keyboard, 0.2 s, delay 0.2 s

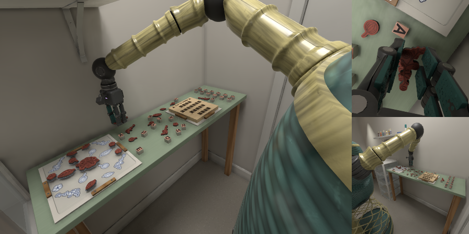R -298 368 641, -1 100 -3, -84 1 55, 28. Base. Camera 453, -4 51 86, 100 8 0

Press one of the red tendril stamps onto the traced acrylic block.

> a33 f3 s36 q6 x28
